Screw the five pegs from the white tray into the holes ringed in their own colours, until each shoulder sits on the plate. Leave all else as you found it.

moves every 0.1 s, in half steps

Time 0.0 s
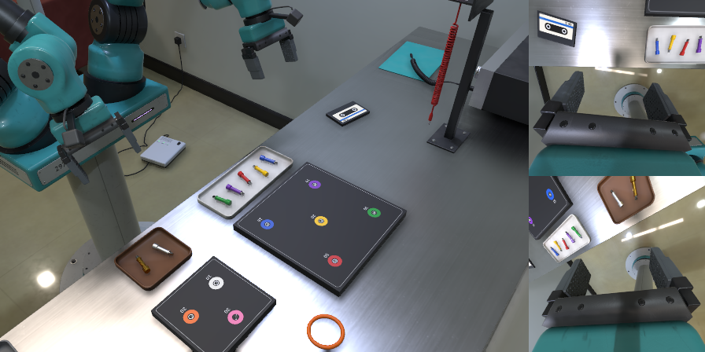C541 R432631411535593490417526450094 L508631492530592474425506434094

L500500500500500500460
L499504494502500500460
L493508485506498503460
L485516466511496507460
L477526445519492512460
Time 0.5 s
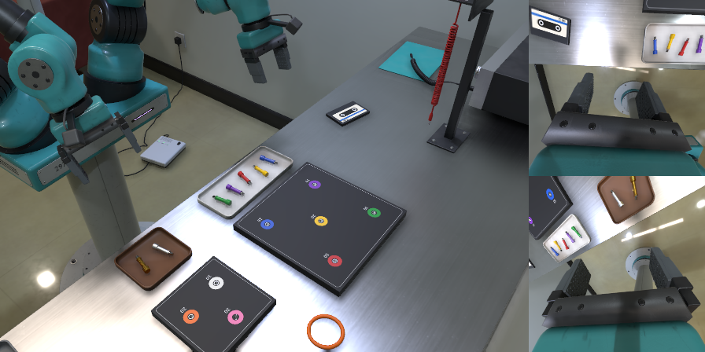C541 R432631411535593490417526450094 L506634487527594481426507433063

L469538427527488515460
L464542414530486519465
L461544410532484523500
L459544407530482525500
L459542409526482525500
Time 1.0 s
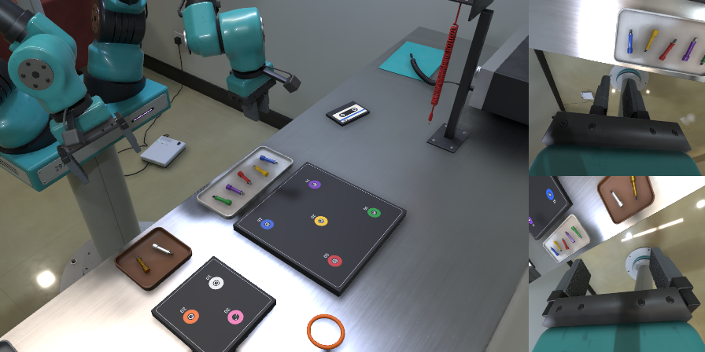C541 R432631411535593490417526450094 L497644466510599508434513426023

L461542412523482526500
L461542412521482530500
L460540414519484532500
L462538416515484534500
L464536418511486533500
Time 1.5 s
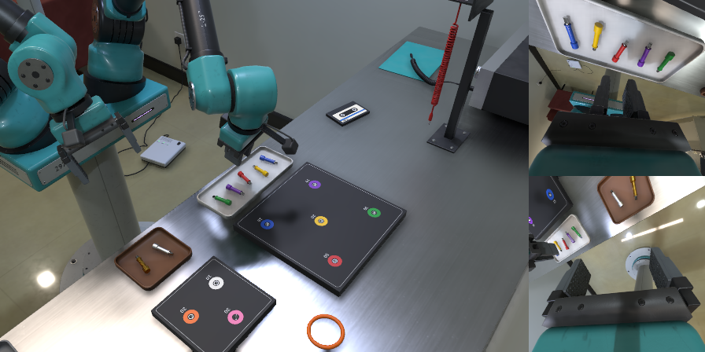C541 R432631411535593490417526450094 L485656440476594526444509418023

L466534422509488533500
L469528433505490529500
L477522447502494524500
L485514466500496516500
L492510481
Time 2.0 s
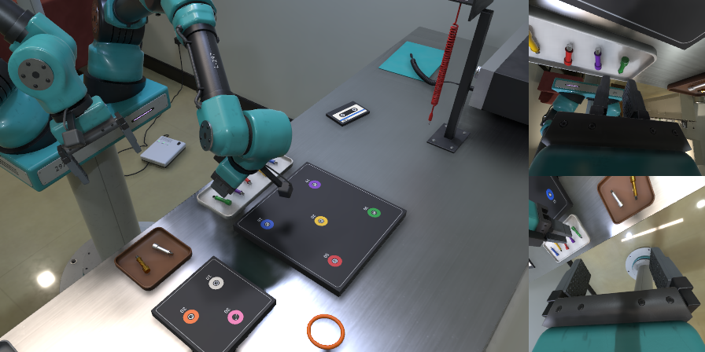C541 R432631411535593490417526450094 L478662425455585527448501414023

L497502492500498504500
L500500498500500502500
hold
hold
L500504500
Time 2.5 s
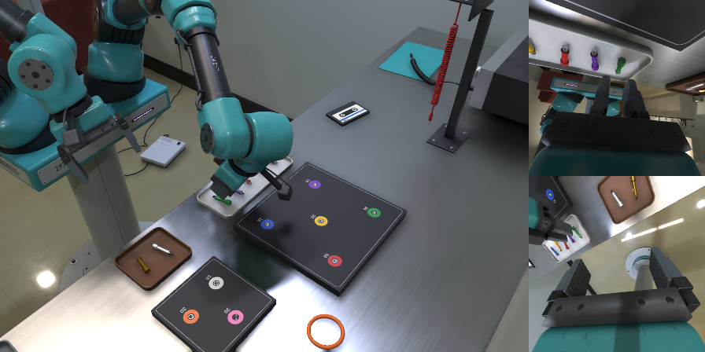C541 R432631411535593490417526450094 L478662425454585527448500414023

L498510500
L496518502500498500500
L496524502
L498524500
L500520500
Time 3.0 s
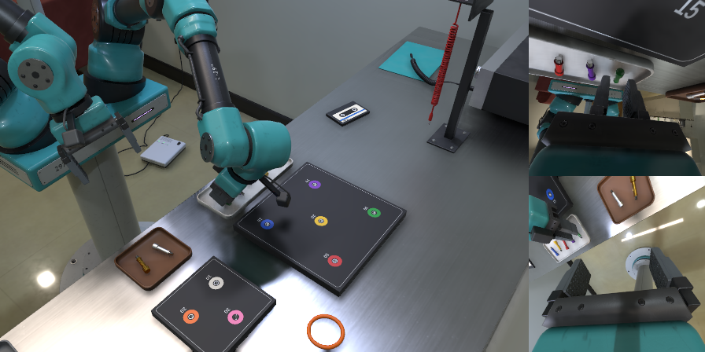C541 R432631411535593490417526450094 L477667425454585527449500414023

L500516500
L500510500
L500504500
L500502500500500500477
hold
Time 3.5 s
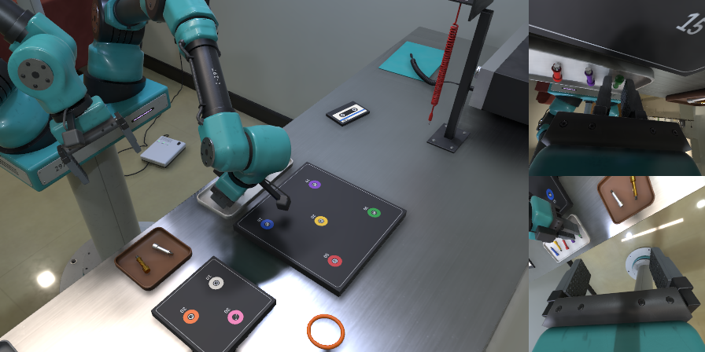C541 R432631411535593490417526450094 L477669425454585527449500414014

L500500500
hold
hold
hold
L500488500498500498500
L504474498498500496500
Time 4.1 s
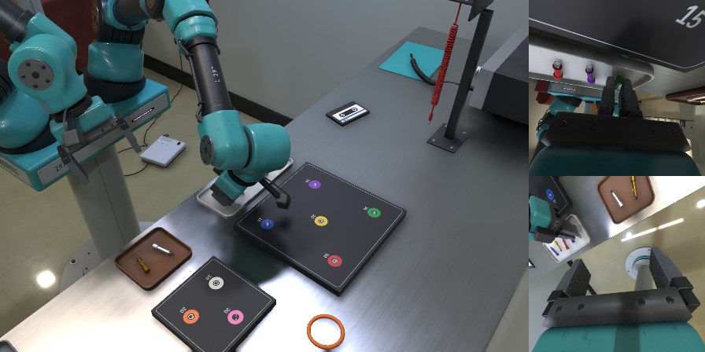C541 R432631411535593490417526450094 L477667425455585526449500414010

L519460496500496482500
L537456494503492466500
L559460490507488448500
L578472486511482435500
L588478483507480426500
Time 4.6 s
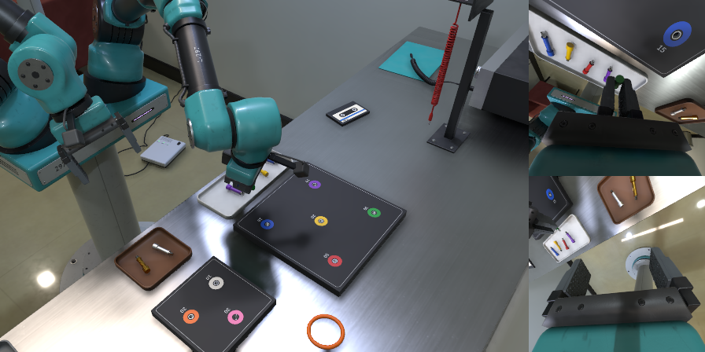C541 R432631411535593490417526450094 L492658423491595529465524410010

L592480481504480424500
L593482479497480425500
L595484479491482425500
L597486477485486428500
L597488475481490430500
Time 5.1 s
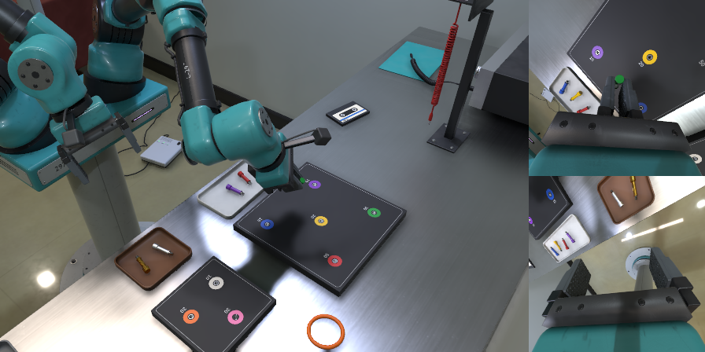C541 R432631411535593490417526450094 L515653418543586527497531405010

L599492476474492433500
L597496475470496441500
L591504477467502448500
L574514479470504459500
L545524488482502476500
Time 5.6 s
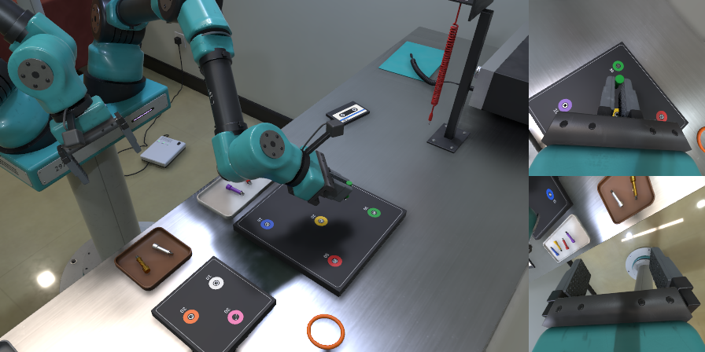C541 R432631411535593490417526450094 L539653412580559510511503401010

L521530494
L506520499498502498500
hold
hold
hold
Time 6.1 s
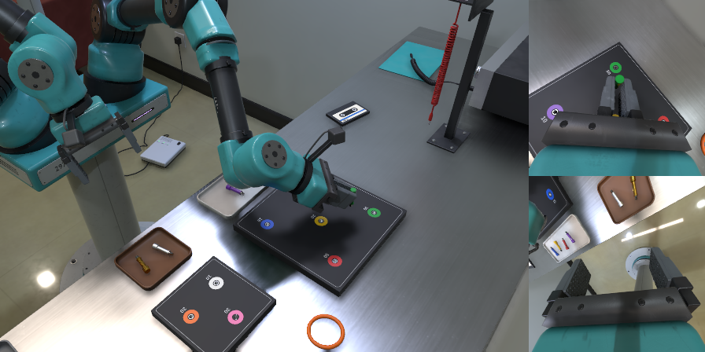C541 R432631411535593490417526450094 L541657411582556508510500400010

L516502502
L534506503
L546512507
L550516505500500498500
L542520504
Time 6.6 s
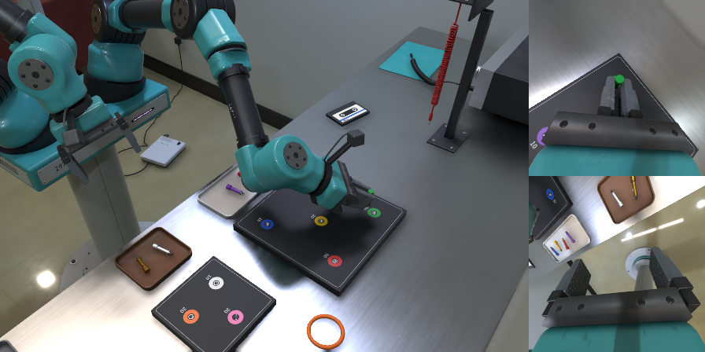C541 R432631411535593490417526450094 L551660412582556508510500400010

L528524503
L514516501
L504512500
L500510500
L500510500498502500500
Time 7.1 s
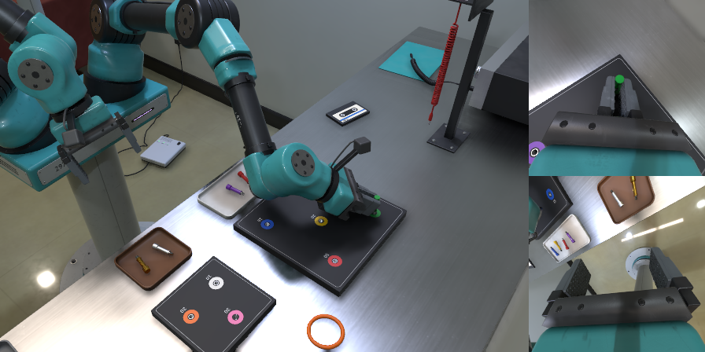C541 R432631411535593490417526450094 L554664412583556508510500400010

L500506500498514500500
L500506502500528500500
L500506502502534502500
L500506502502534502500
L500506502500536502500
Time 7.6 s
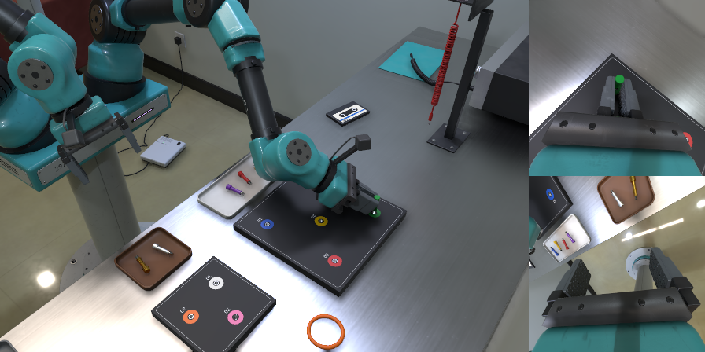C541 R432631411535593490417526450094 L554664413583555489487499401010

L500506502500536502500
L500506502502536502500
L500506502502532500500
L500506502502520500500
hold
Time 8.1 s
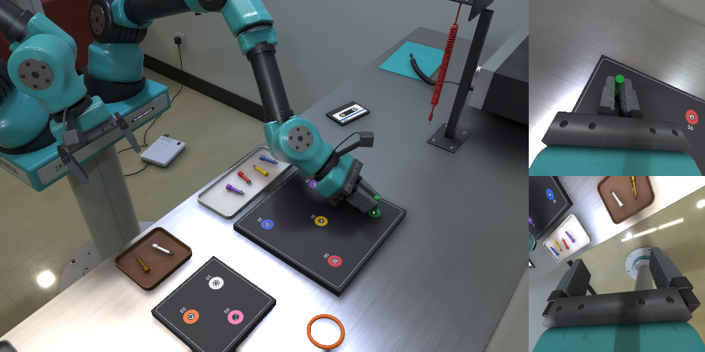C541 R432631411535593490417526450094 L554664413576555466459500409010

hold
L500502500
L500498500
L502498500500500502500
hold
hold
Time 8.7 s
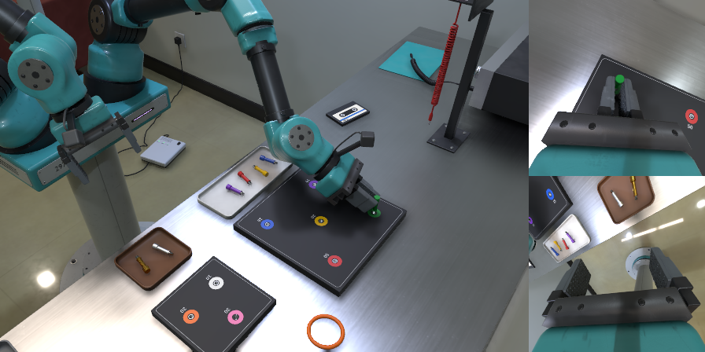C541 R432631411535593490417526450094 L554664413576556466459500409010

L502500500500500500510
L500502500500500500506
hold
hold
L500500500
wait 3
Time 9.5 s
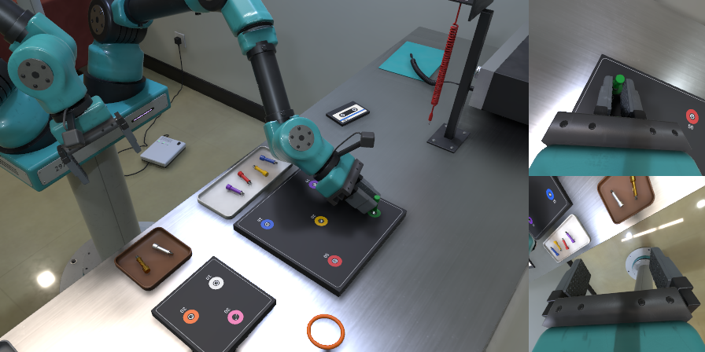C541 R432631411535593490417526450094 L554664413576556466459500409016

L522500484
L543500470
L551500469
L547498476
L531498493
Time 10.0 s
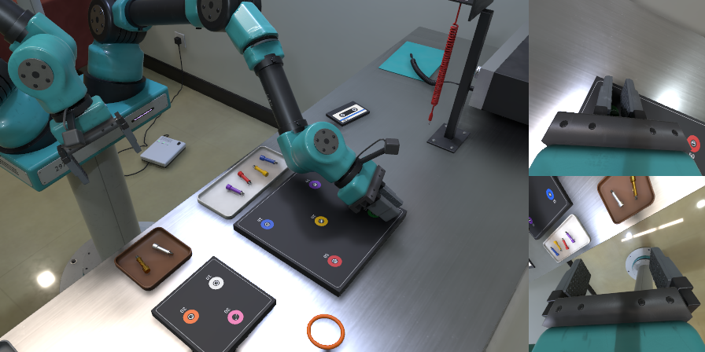C541 R432631411535593490417526450094 L565664407575556466459499409016

L509498511
L484498522
L461500524
L453500526
R500500500 L454500522
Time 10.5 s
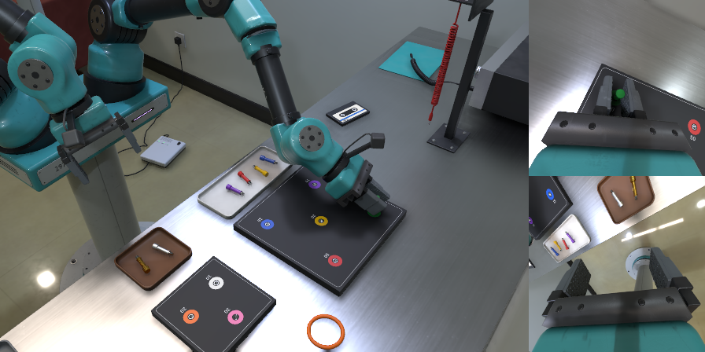C541 R432631411535593490417526450094 L559664412576555466459500409017

L469500505
L491500487
R500500500 L518502478
L538500478
L547500474
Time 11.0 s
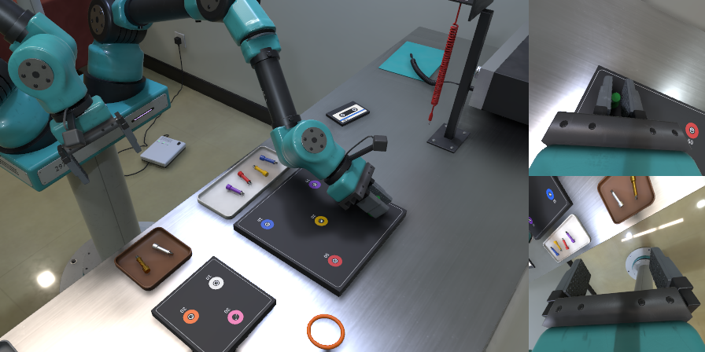C541 R432631412535593490417526450094 L561664409576556466459500409017

L547500476
L531500493
L511498511
L484498522
L462500522
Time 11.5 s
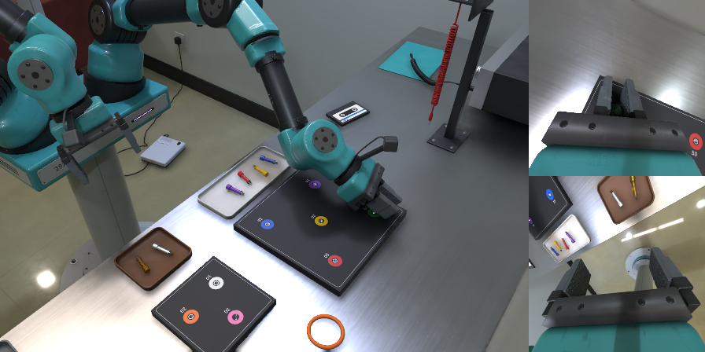C541 R432631411535593490417526450094 L563664410576556466459500409017

L451500525
R500500500 L452500521
L469500505
L491500487
L518502478
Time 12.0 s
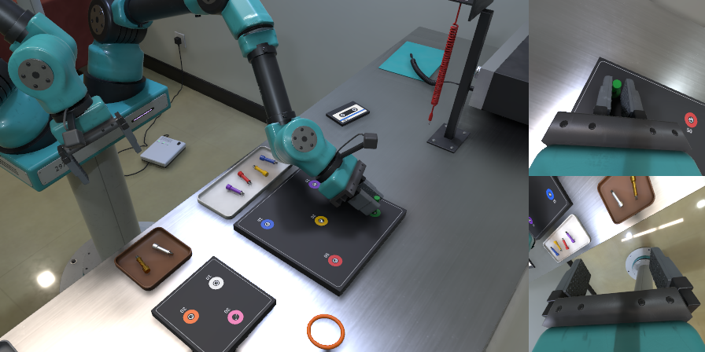C541 R432631412535593490417526450094 L556664412576556466459500409017

L538500478
L547500474
R500500500 L547498476
L531500493
L511500511
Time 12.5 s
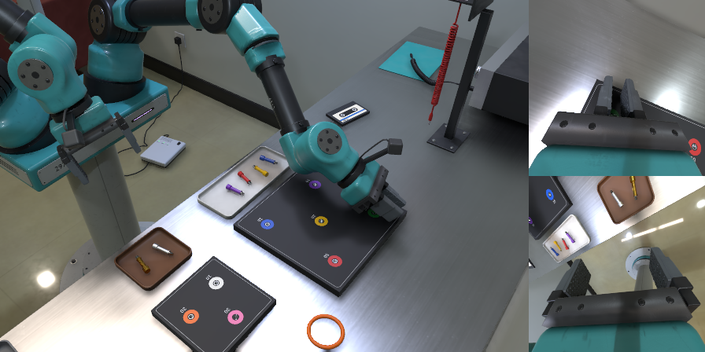C541 R432631411535593490417526450094 L566664408575556466459500409016

L484500522
R500500500 L462500522
L453500526
L454500522
L469500507
